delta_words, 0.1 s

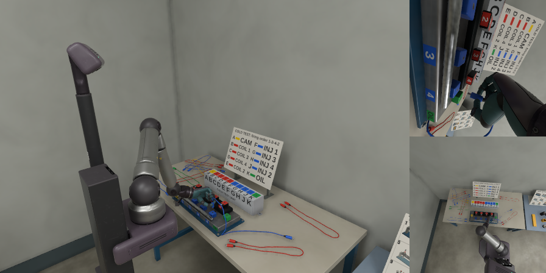R 20 786 1162, 76 43 -49, 55 0 84, 2, tips 18 34 106, 18 57 107, 6 45 63, -10 43 56, -22 42 51. Base. Camera 903, -1 32 95, 100 4 0

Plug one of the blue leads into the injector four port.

R left 2 down 6 tipnear 1 close 2t501508496i501492496m500500500r500500500l500500500 B500500500
